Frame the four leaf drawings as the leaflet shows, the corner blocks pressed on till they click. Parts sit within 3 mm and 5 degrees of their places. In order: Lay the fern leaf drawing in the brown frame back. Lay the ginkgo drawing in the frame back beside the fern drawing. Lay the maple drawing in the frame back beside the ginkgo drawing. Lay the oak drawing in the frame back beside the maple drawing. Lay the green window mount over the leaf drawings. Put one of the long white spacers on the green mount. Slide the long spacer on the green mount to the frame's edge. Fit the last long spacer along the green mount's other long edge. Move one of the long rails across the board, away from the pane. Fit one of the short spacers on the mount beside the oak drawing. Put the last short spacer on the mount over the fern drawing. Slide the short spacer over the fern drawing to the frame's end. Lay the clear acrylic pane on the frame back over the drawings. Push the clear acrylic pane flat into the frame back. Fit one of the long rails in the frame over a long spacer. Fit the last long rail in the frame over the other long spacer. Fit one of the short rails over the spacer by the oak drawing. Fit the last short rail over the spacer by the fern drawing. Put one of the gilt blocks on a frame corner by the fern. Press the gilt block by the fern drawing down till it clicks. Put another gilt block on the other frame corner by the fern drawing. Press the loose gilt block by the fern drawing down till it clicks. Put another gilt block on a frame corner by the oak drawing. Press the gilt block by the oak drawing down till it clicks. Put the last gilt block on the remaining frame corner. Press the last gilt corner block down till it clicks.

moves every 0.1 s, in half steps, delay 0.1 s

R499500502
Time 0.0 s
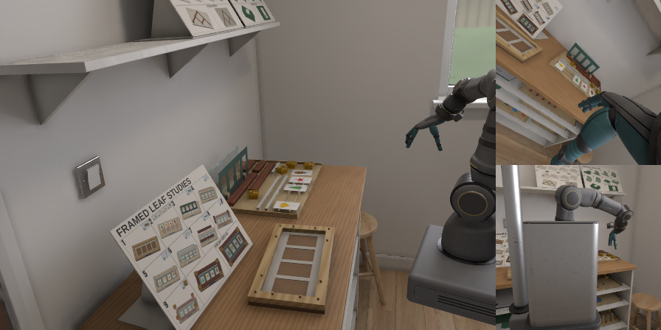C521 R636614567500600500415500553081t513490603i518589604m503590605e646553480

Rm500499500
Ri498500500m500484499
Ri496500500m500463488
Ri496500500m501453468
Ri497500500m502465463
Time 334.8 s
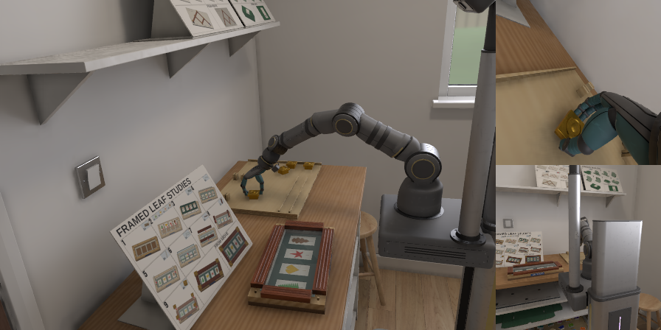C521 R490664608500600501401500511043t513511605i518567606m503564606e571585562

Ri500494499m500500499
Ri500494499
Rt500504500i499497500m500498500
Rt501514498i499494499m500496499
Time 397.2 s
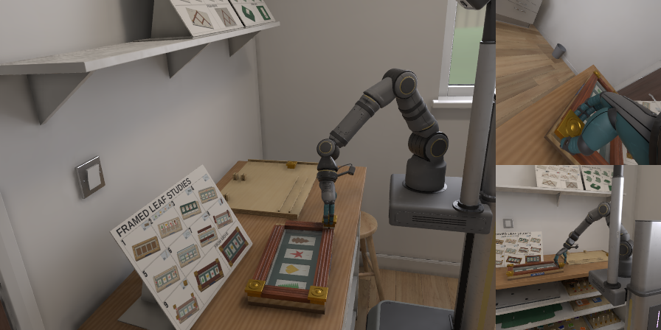C521 R550655530500600500474500403039t513512604i518564605m503564605e614561574

R496504500
R494500499
R496500500
R497502501
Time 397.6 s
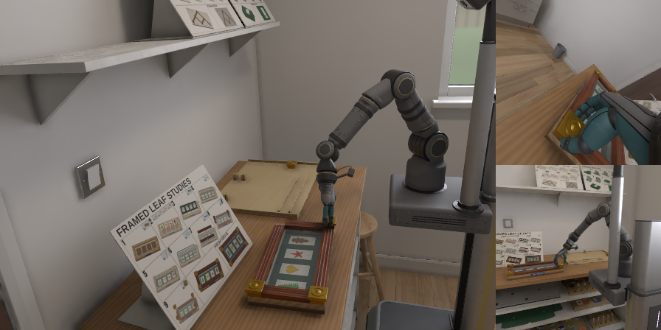C521 R550657530500600500474500403039t513512604i518564605m503564605e613562574

R499504502
R499508502
R499510502
R499510502
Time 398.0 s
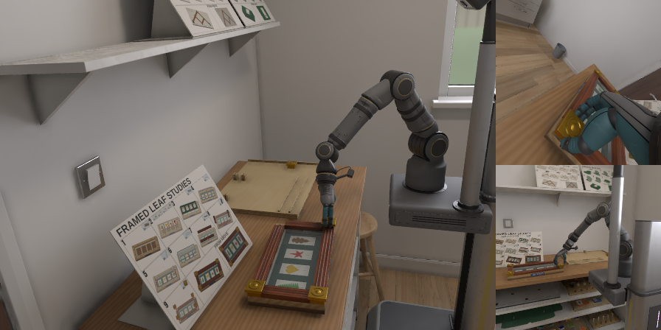C521 R549657530500600500474500403039t513512604i518564605m503564605e612562574

hold
hold
Rt500522495m501492498
hold
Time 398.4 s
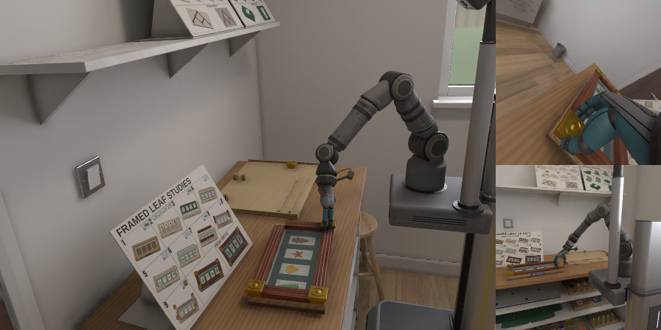C521 R549659530500600500474500403039t513512604i518564605m503564605e612563574

hold
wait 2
Rt500511499i500493499m500496500
Rt500499500i500499500m500499500
R501500503i500501500m500501500
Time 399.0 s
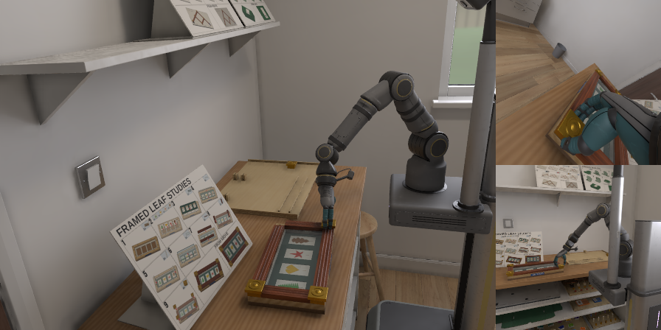C521 R549659530500600500474500403039t513512604i518564605m504564605e612563574

Rt500499500i500502500m500502500
Rt500499500i500502500m500502500
Rt500498500i500503500m500503500
Rt500496500i500506500m500505500
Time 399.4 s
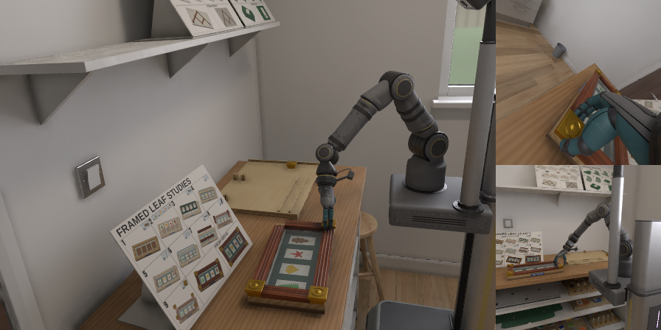C521 R550659530500600500474500403044t513510604i518566605m504566605e612563574

Ri500505500
Rt500498500
hold
R501490503
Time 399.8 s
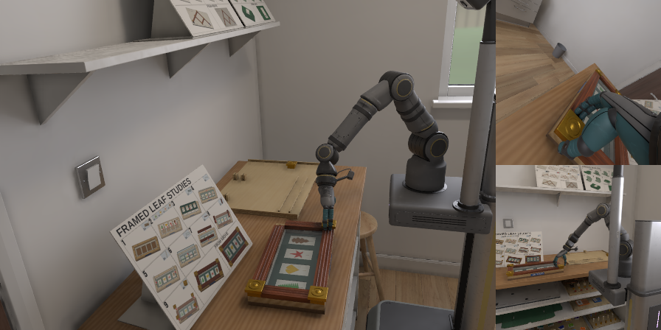C521 R550659530500600500474500403052t513507604i518571605m504571605e612563574

R500474504502502501500
R504466513
R509470527
R512484538
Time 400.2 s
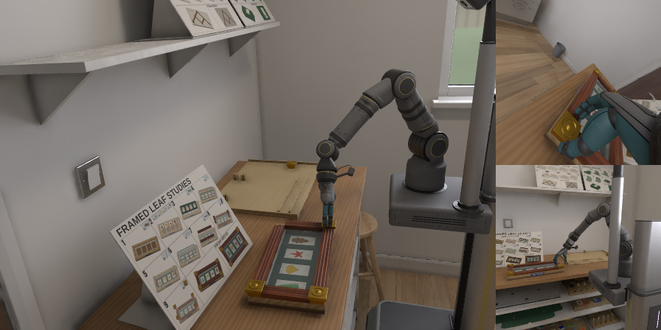C521 R550655531500600501474500404052t513507604i518572605m504571605e614562574

R513496545
R511504539
R509512527
R504516513
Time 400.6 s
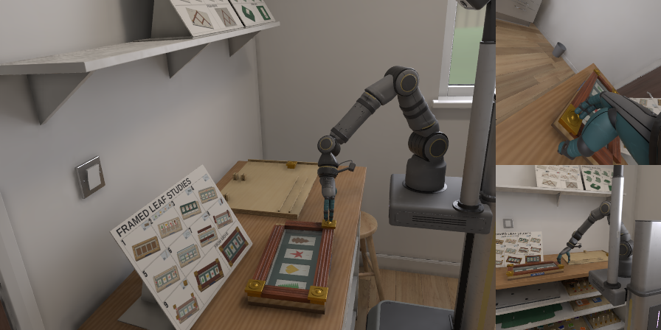C521 R552654537499600500473500404052t513507604i518572605m504571605e617560577

R500520504
R499520502
R499524502501500498500
R499528502
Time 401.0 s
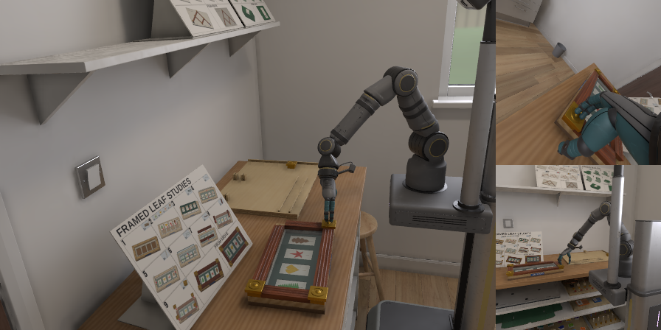C521 R552656538499600500474499404052t513507604i518571605m504570605e616560577

Rm499502501
R500514504
R500494504
R496484494
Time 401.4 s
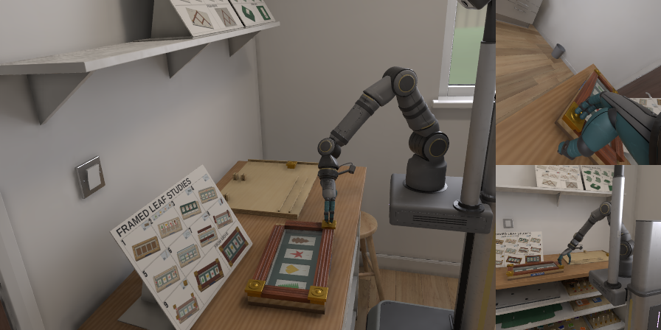C521 R552657538499600498474498404052t513507604i518572605m503571604e615560577

R491480478
R489484465
R488492458m501499500
R487504464
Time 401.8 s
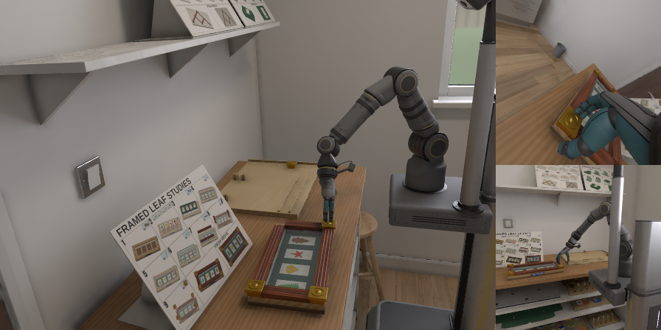C521 R551654534500600501474501404053t513507604i518572605m503573605e616560576

R491514478
R497522492
R500526500
R501524503
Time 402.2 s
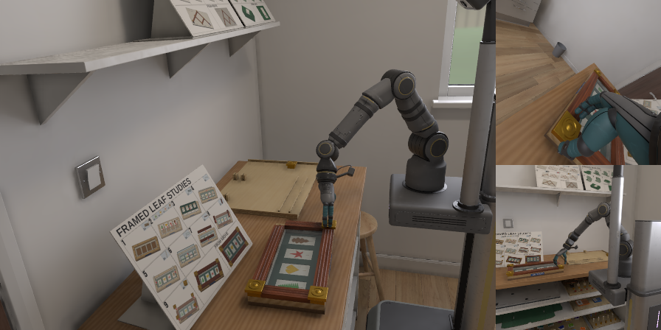C521 R550657530500600501474501404053t513507604i518572605m504572605e613562574

hold
hold
hold
Rt500503500i500497500m500497500
Rt500505500i500495500m500495500
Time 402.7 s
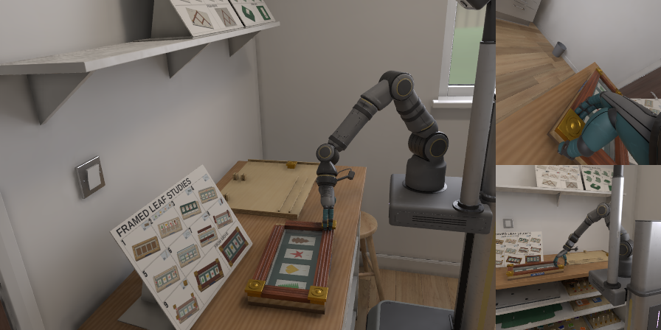C521 R550659531500600501473501404053t513507604i518572605m504572605e612563574

Rt500505500i500495500
Rt500505500i500495500m500495500
Rt500504500i499500500m500495500
Rt500504500i500501500m500495500
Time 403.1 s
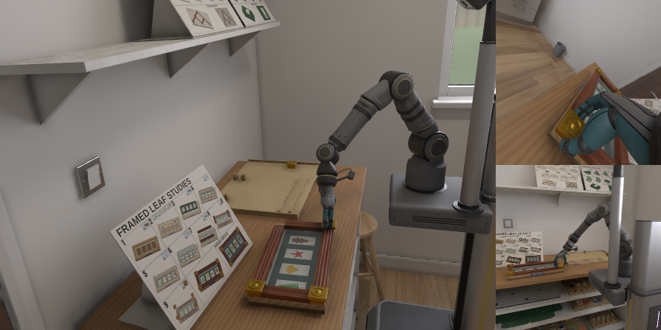C521 R550659530500600501474501404044t513511604i518568605m504568605e612563574

Rt500499500i500499500m499500500
Rt500507499i500494499m500497499
Rt501515498i500489499m500495499
Rt502520496i500486498m500492499
hold
R499498502t501520495i499485497m500491498
R499494502
hold
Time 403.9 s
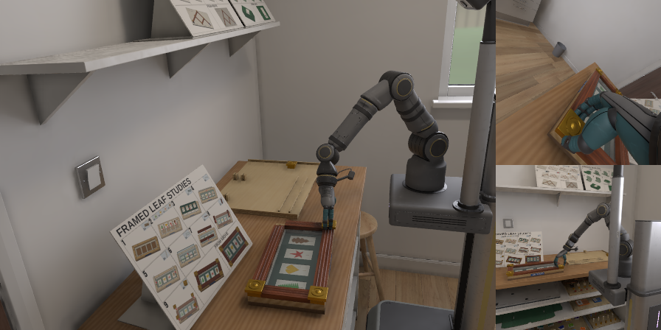C521 R550659530500600501474501404039t513515604i518566605m504567605e612563574

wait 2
Rt501510498i500493499m500496499
Rt500501500i500500501m500500501
Rt500499500i500501500m500501500
Rt500499500i500502500m500502500
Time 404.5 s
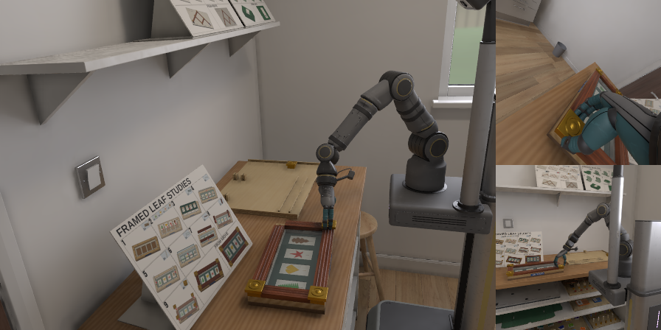C521 R550659530500600501474501404041t513513604i518567606m503567606e612563574

Rt500498500i500502499m500502499
Rt500498500i500502500m500503500
Rt500493500i500505500m500505500
Rt500494500i500503500m500503500
hold
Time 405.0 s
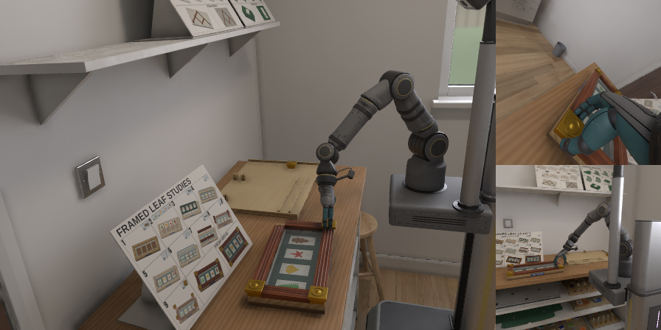C521 R550658530500600501473501404048t513510604i518571605m503571605e612562574

hold
R500486504
R500460509500502500500
R495446536500512500500
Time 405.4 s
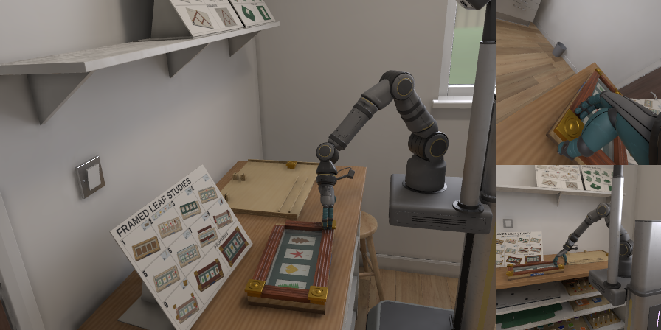C521 R550657531500600501473501404054t513506604i518572605m503573605e612562574

R487454574500526500500
R481472612500540500500
R475484631500546500500e530484524
R476490638500550500500e525486522
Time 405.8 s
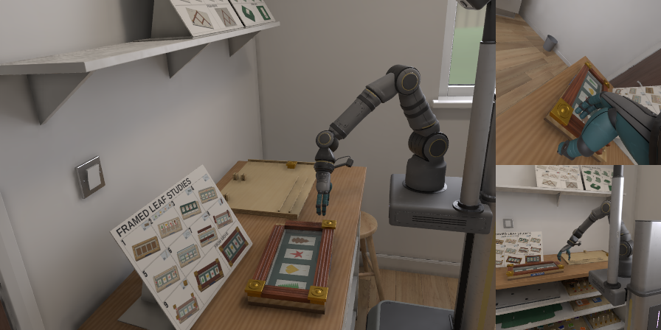C521 R547650543500600501459501409054t513506604i518572605m503573605e618559578

R476490638500550500500
R477492641500550500500
R477492641500550500500
R480494640500548500500
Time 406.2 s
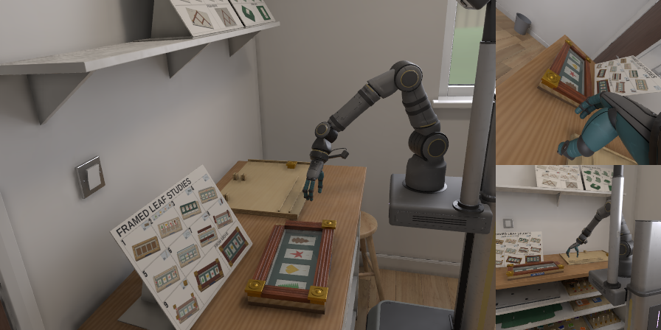C521 R543649566500600500435500424054t513506604i518572605m503573605e621557581

R480494640500548500500
R482494641500546500500
R483496642500546500500
R486496641502544501500
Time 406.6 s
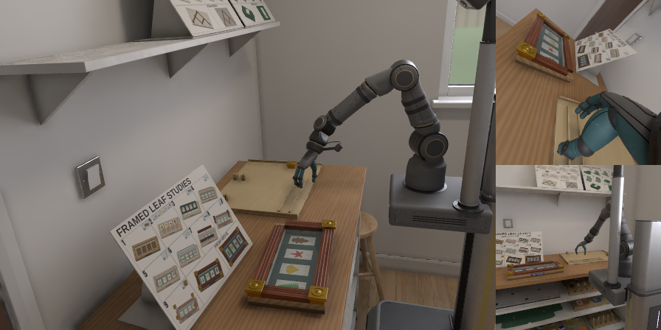C521 R540648589500600500417500445054t513506604i518572605m503573605e621557585

R489498640502544501500
R491496641502542501500
R493498640500542500500
R492498642500540500500
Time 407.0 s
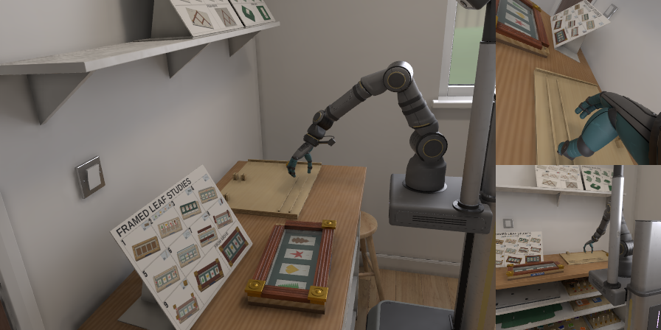C521 R538647613500600500405500468054t513506604i518572605m503573605e619558589

R495500641500540500500e464524526
R497500642500538500500
R498500640502538501500
R497498642502538501500
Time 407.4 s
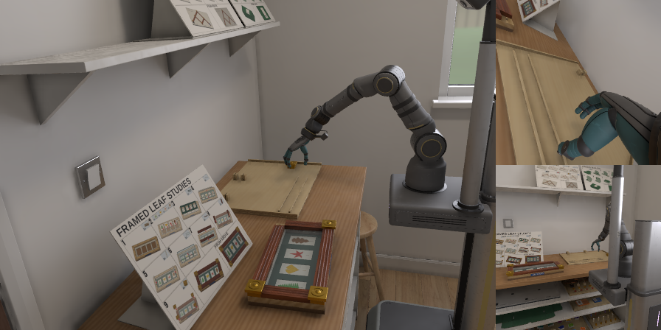C521 R537647636500600499401500490054t513506604i518572605m503573605e613562594

R498500640502538501500
R498500640502538501500
R498500640502538501500
R497502638502538501500
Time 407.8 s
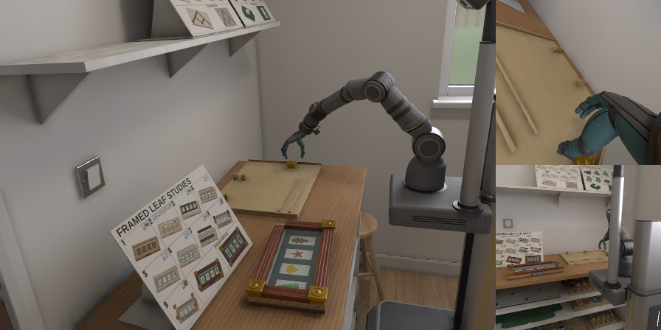C521 R536647660500600500401500512054t513506604i518572605m503573605e607568602

R498510631500536500500
R498524605500528500500
R498540564502518501500
R500540527e486528515
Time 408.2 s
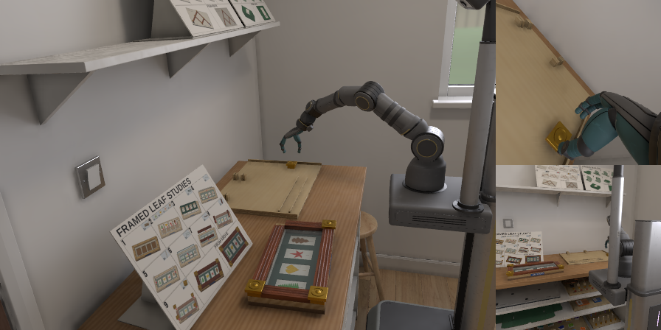C521 R536650680501600499405501530054t513506604i518572605m503573605e601578611

hold
R500512500
hold
hold
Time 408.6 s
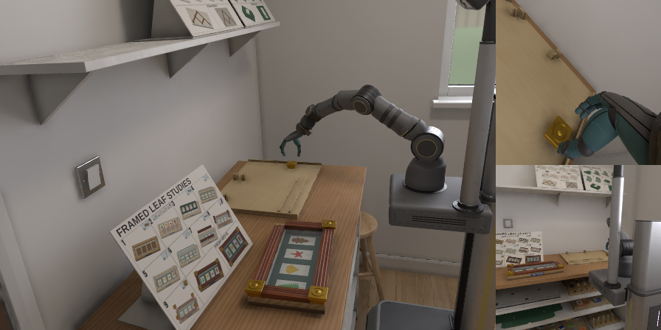C521 R536654682500600500405500533054t513506604i518572605m503573605e600582613

hold
R500498500
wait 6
R499518497
R499534497498502499500
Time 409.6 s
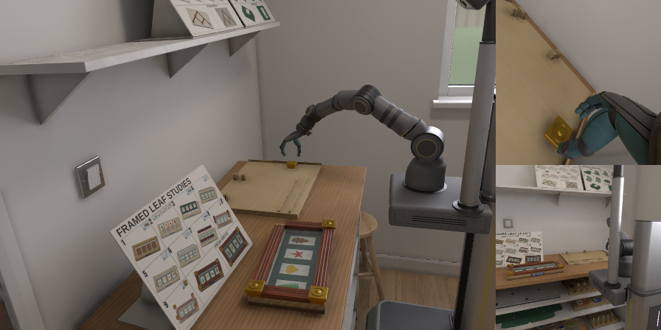C521 R536654682500600501405500533054t513506604i518572605m503573605e600582613

R499544497
R500544500
R500536500
R500528500
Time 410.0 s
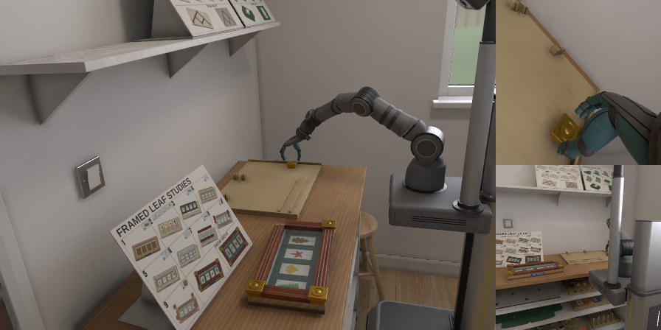C521 R536660681501600500406501533054t513506604i518572605m503573605e599584614

R502518501
hold
hold
hold
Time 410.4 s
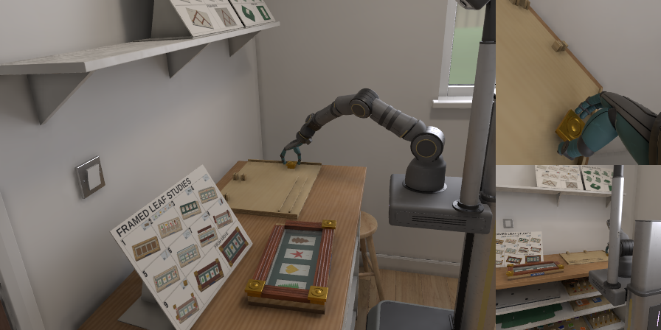C521 R536664682501600500406501533054t513506604i518572605m503573605e598585615

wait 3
Rt500506500i500494500m500495500
hold
Ri500495500m500495500
Rt500504500i500495500m500495500
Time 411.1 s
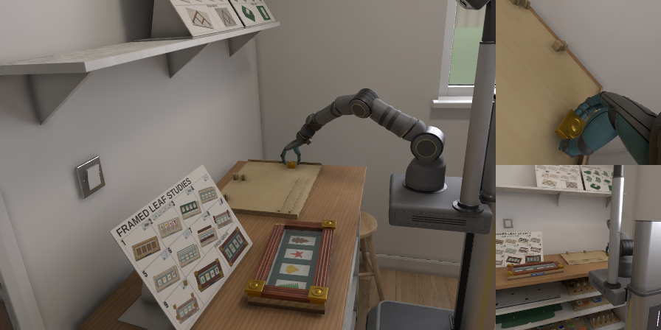C521 R536664682501600500406501533045t513511604i518567605m503568605e598585615

Rt500504500i500495500m500495500
Rt500499500i500501500m500495500
Rt500505500i500498500m500499500
Rt501513498i500493499m500498499
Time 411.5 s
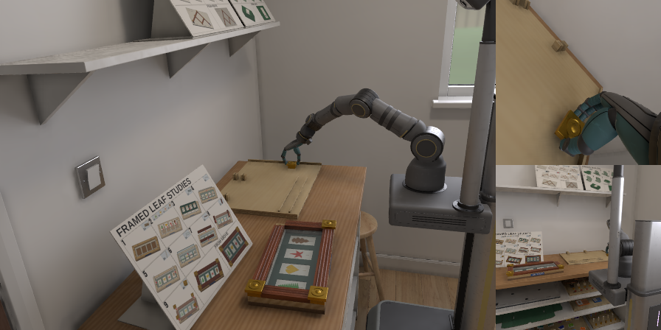C521 R536664682501600500406501533042t513510605i518566605m503565606e598585615

Rt501522496i500487498m500495498
Rm500494498
R500490500t501521495i499485497m500491498
R500472500
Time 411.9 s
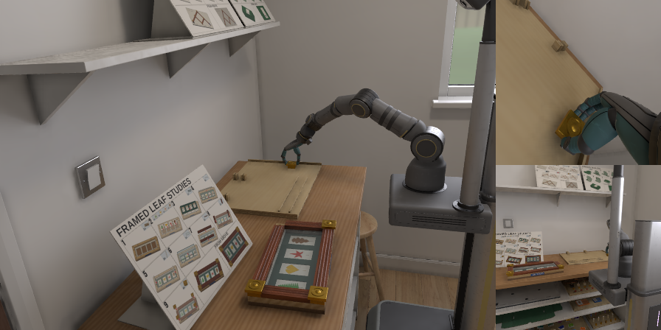C521 R536664682501600500406501533039t513513604i518564605m503565605e598585615

R500460500
R500458500
R500466500
hold
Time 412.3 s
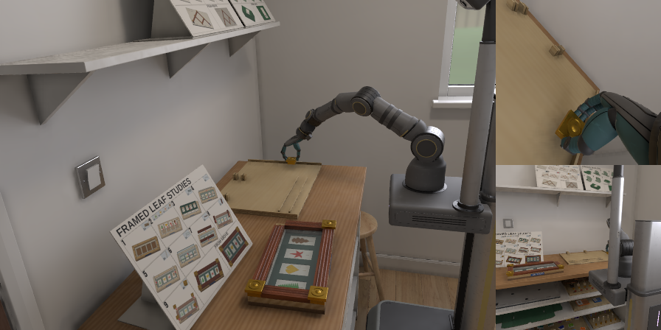C521 R536658681501600500406501533039t513513604i517564605m503565605e599583614

hold
hold
hold
R495494475500492500500
R490490445500482500500
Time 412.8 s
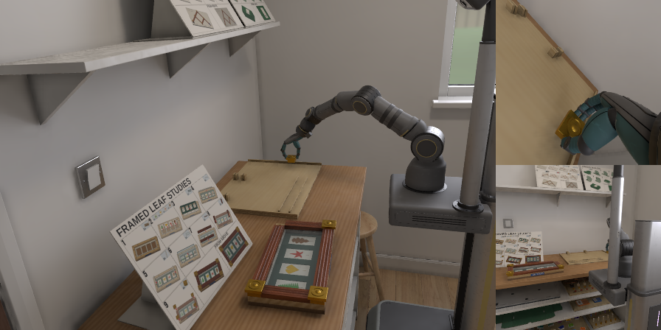C521 R536657681501600500406501533039t513513604i517564605m503565605e600582613

R484486409500470500500
R480484386500462500500e511458456
R478482372500456500500e513458453
R476482366500454500500e513462453
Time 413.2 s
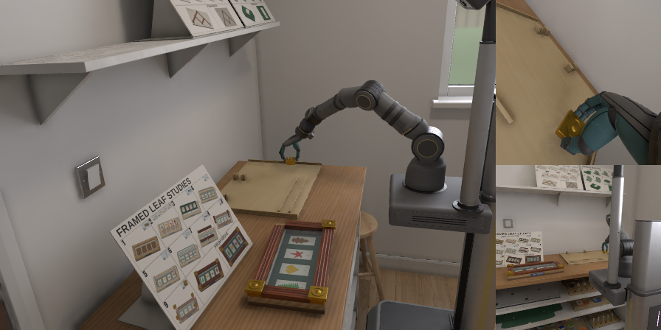C521 R533655667500600500401500517039t513513604i517564605m503565605e601577608

R476482366498454499500
R476482366498454499500
R476482366498454499500
R476482366500454500500
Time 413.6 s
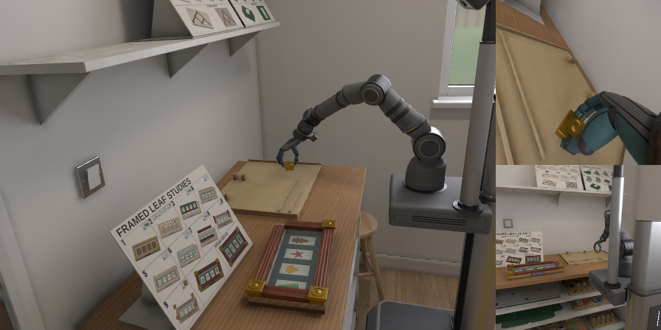C521 R529652644500600500400500490039t513513604i517564605m503565605e604571601

R476484366500454500500
R476486366498454499500
R476488366498454499500
R476488366498454499500
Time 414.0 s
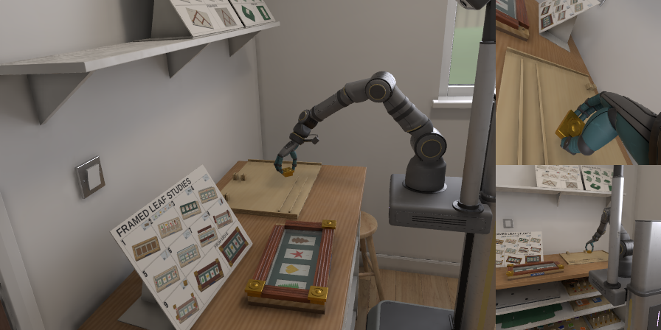C521 R525649622500600501407501465039t513513604i517564605m503565605e606567595

R477490365500454500500e493498465
R476492366500454500500e489502465
R476494366499454502500e486508466
R476496366497454501500
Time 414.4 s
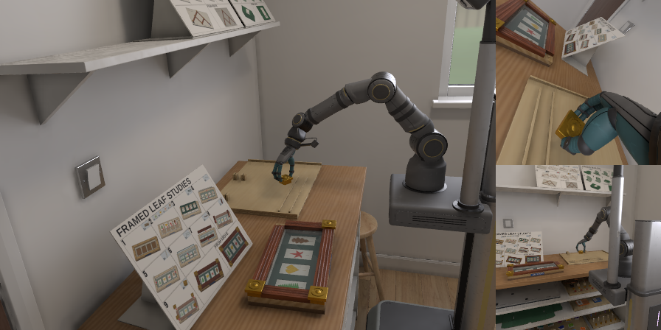C521 R521648599500600501419501441039t513513604i517564605m503565605e605566589

R476496366497454501500
R477496365500454500500
R477498365500454500500
R478498367500454500500
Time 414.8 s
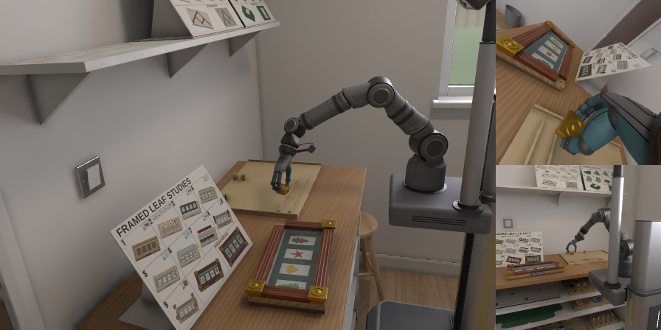C521 R517647576500600501438500422039t513513604i517564605m503565605e602569584

R476498366498454499500
R478500367498456499500
R479508375499458502500
R480516389499462502500
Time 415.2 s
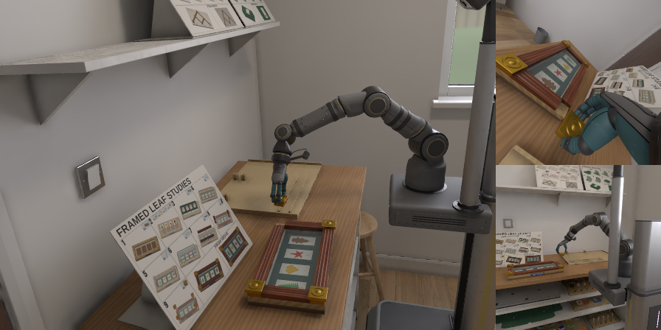C521 R513647554501600501461501408039t513513604i517564605m503565605e596576579

R487530424499474502500
R493540461
R497534487
R501518498497498501500
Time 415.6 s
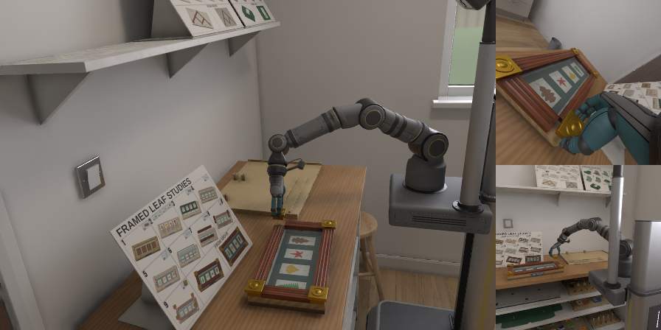C521 R511653541500600501474501403039t513513604i517564605m503565605e591584574

Re498504495
R501500503
R501500503500500500500
hold
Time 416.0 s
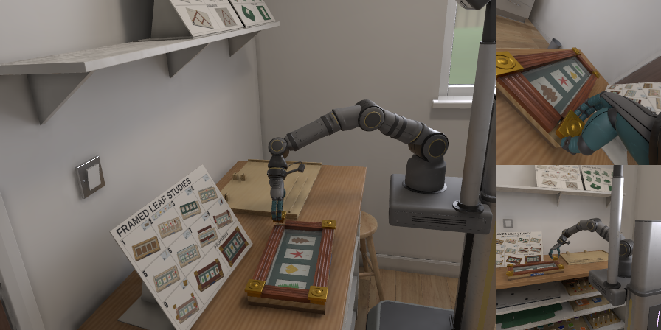C521 R511654541500600500475500403039t513513604i517564605m503565605e590586574

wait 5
R501498503
hold
hold
R501500503
R503504504
R503508504
R502512501
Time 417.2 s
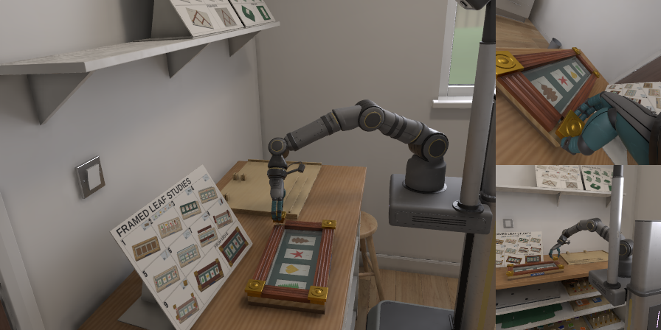C521 R511654541500600500475500403039t513513604i517564605m503565605e590586574

R502510501
R503508499
R504504497
R505500496
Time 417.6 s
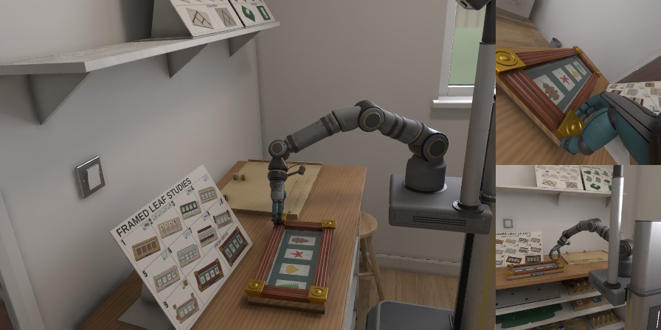C521 R512656541500600500475500403039t513513604i517564605m503565605e590586574

R503500495
hold
R502504501
R501508503
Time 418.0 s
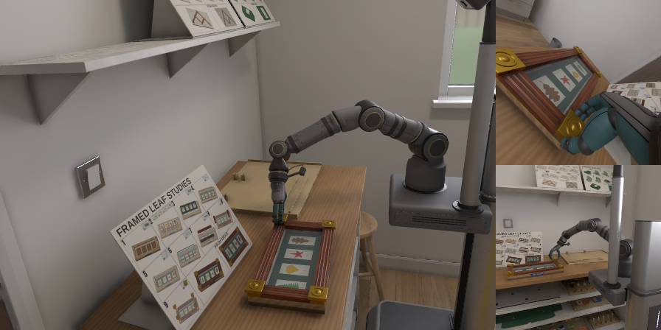C521 R512657540500600500475500403039t513513604i517564605m503565605e590586573

R501510503
R501510503
R501506503
hold
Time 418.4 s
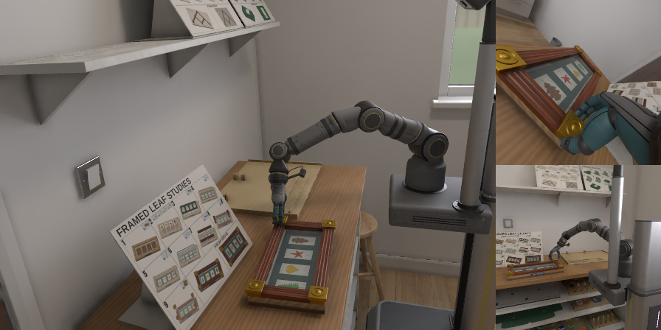C521 R512658540500600500475500403039t513513604i517564605m503565605e590586573

hold
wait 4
Rt500511499i500493499m500496499
Rt500501500i500499500m500499500
Rt500499500i500501500m500501500
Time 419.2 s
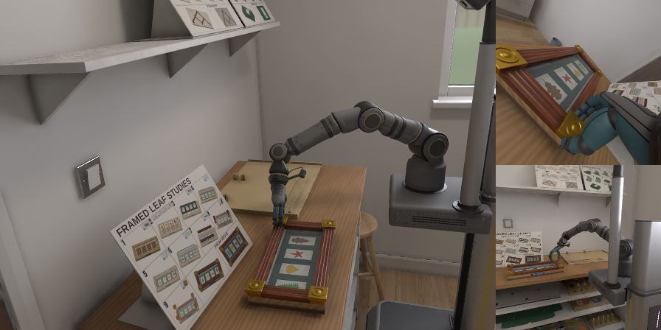C521 R512659540500600500475500403039t513513604i517564605m503565605e590586573

Rt500499500i500502500m500502500
Rt500499500i500502500m500502500
Rt500498500i500503500m500503500
Rt500495500i500505500m500505500
